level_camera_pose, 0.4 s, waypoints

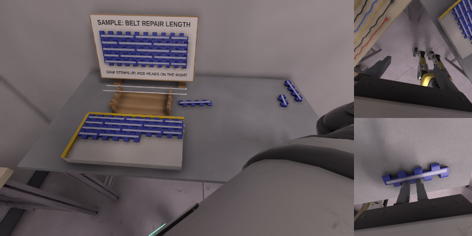R 451 471 156, 0 100 0, 100 0 -5, 17. L -376 114 -38, 0 100 0, 85 0 53, 110. Base. Head -32 51. Camera 484, 0 78 63, 100 0 0
R613618289500600500600500495017 L406528240500600500585500553110 B500500500 E500500

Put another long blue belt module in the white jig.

R611609291500600499600500494000 E501500
